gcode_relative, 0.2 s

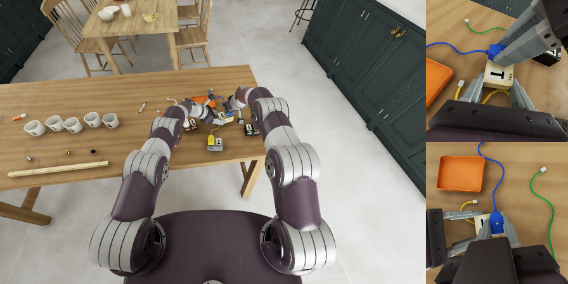R 694 -89 59, 44 19 -88, 38 -92 -1, 29. L 676 -41 21, 29 -69 -67, -92 -39 1, 54. Camera 14 0 765, 56 0 -83, 0 -100 0

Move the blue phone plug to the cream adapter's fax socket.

T1 G91 G1 X0.0 Y0.3 Z-3.1 A0.0 B0.0 C0.0 S19.9
T2 G91 G1 X0.0 Y0.1 Z0.0 A0.0 B0.0 C0.0 S44.3
